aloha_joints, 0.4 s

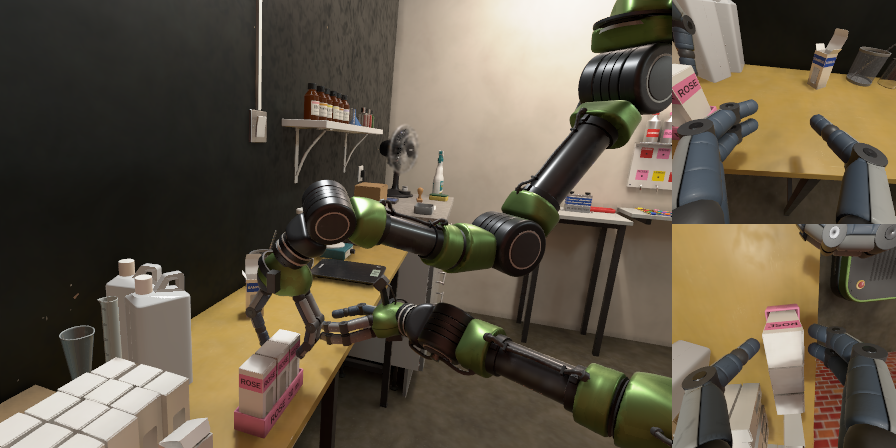R joints -38 33 74 -24 -76 -142, 600 132 90, -2 -1 -100, -100 1 2, 53, tips 0 -36 145, 12 34 147, -12 34 147. L joints -31 -11 100 47 -15 52, 561 -6 70, 97 -1 -26, -1 -100 0, 57, tips 0 38 145, 12 -36 147, -12 -36 147. Torso joints 566. Base. Camera 347 675 422, 30 -93 -21, -95 -31 5
[-0.532, -0.195, 1.745, 0.813, -0.256, 0.905, 0.45, 0.000, 0.038, 0.145, 0.012, -0.036, 0.147, -0.012, -0.036, 0.147, -0.666, 0.570, 1.294, -0.422, -1.324, -2.480, 0.42, 0.000, -0.036, 0.145, 0.012, 0.034, 0.147, -0.012, 0.034, 0.147, 0.566, 0.000, 0.000, 0.000]

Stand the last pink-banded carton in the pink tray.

[-0.532, -0.195, 1.745, 0.813, -0.256, 0.905, 0.46, 0.000, 0.038, 0.145, 0.012, -0.036, 0.147, -0.012, -0.036, 0.147, -0.665, 0.614, 1.396, -0.411, -1.457, -2.541, 0.48, 0.000, -0.039, 0.145, 0.012, 0.038, 0.147, -0.012, 0.038, 0.147, 0.566, 0.000, 0.000, 0.000]
